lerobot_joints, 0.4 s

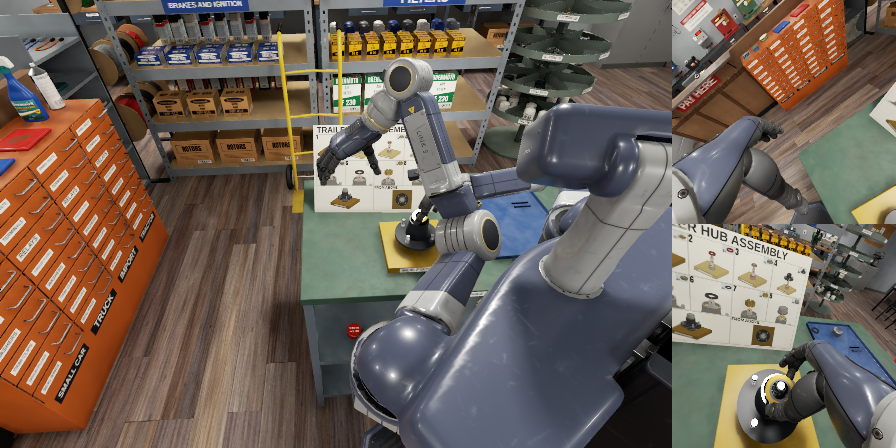R joints 54 91 -91 123 50 -98 131, 463 -233 147, 28 17 -94, 53 -85 0, 49, tips 16 10 126, 22 84 128, 7 64 116, -10 42 57, -22 41 51. L joints -63 97 39 65 -99 -114 43, 485 5 375, 2 -10 -99, -56 -82 8, 96, tips 15 12 123, 21 -106 124, 4 -106 125, -13 -107 122, -28 -104 102. Torso joints 580. Base. Camera -30 370 813, 61 -39 -69, -55 -84 -2
{"right_j1.pos": 54.0, "right_j2.pos": 91.2, "right_j3.pos": -91.0, "right_j4.pos": 122.8, "right_j5.pos": 50.0, "right_j6.pos": -97.7, "right_j7.pos": 131.1, "right_grip.pos": 51, "right_thumb_x.pos": 15.9, "right_thumb_y.pos": 9.8, "right_thumb_z.pos": 126.1, "right_index_x.pos": 22.2, "right_index_y.pos": 84.3, "right_index_z.pos": 128.2, "right_middle_x.pos": 7.0, "right_middle_y.pos": 64.1, "right_middle_z.pos": 115.6, "right_ring_x.pos": -10.0, "right_ring_y.pos": 41.9, "right_ring_z.pos": 57.3, "right_little_x.pos": -22.2, "right_little_y.pos": 41.2, "right_little_z.pos": 51.4, "left_j1.pos": -62.9, "left_j2.pos": 97.0, "left_j3.pos": 39.2, "left_j4.pos": 64.7, "left_j5.pos": -99.0, "left_j6.pos": -114.1, "left_j7.pos": 43.4, "left_grip.pos": 100, "left_thumb_x.pos": 15.0, "left_thumb_y.pos": 12.0, "left_thumb_z.pos": 123.1, "left_index_x.pos": 21.1, "left_index_y.pos": -105.6, "left_index_z.pos": 124.2, "left_middle_x.pos": 4.0, "left_middle_y.pos": -106.2, "left_middle_z.pos": 125.3, "left_ring_x.pos": -12.6, "left_ring_y.pos": -106.9, "left_ring_z.pos": 121.5, "left_little_x.pos": -28.2, "left_little_y.pos": -104.4, "left_little_z.pos": 102.2, "t1.pos": 579.6, "forward.pos": 0.0, "left.pos": 0.0, "turn_left.pos": 0.0}

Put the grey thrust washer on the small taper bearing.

{"right_j1.pos": 53.9, "right_j2.pos": 91.2, "right_j3.pos": -91.0, "right_j4.pos": 123.0, "right_j5.pos": 50.3, "right_j6.pos": -97.5, "right_j7.pos": 131.1, "right_grip.pos": 75, "right_thumb_x.pos": 14.8, "right_thumb_y.pos": -12.1, "right_thumb_z.pos": 123.1, "right_index_x.pos": 14.6, "right_index_y.pos": 105.4, "right_index_z.pos": 124.1, "right_middle_x.pos": 6.1, "right_middle_y.pos": 43.5, "right_middle_z.pos": 74.9, "right_ring_x.pos": -9.9, "right_ring_y.pos": 40.7, "right_ring_z.pos": 63.9, "right_little_x.pos": -21.1, "right_little_y.pos": 39.2, "right_little_z.pos": 57.6, "left_j1.pos": -62.9, "left_j2.pos": 97.0, "left_j3.pos": 39.2, "left_j4.pos": 64.6, "left_j5.pos": -99.0, "left_j6.pos": -114.1, "left_j7.pos": 43.5, "left_grip.pos": 100, "left_thumb_x.pos": 15.0, "left_thumb_y.pos": 12.0, "left_thumb_z.pos": 123.1, "left_index_x.pos": 21.1, "left_index_y.pos": -105.6, "left_index_z.pos": 124.2, "left_middle_x.pos": 4.0, "left_middle_y.pos": -106.2, "left_middle_z.pos": 125.3, "left_ring_x.pos": -12.6, "left_ring_y.pos": -106.9, "left_ring_z.pos": 121.5, "left_little_x.pos": -28.2, "left_little_y.pos": -104.4, "left_little_z.pos": 102.2, "t1.pos": 579.6, "forward.pos": 0.0, "left.pos": -0.1, "turn_left.pos": 0.0}
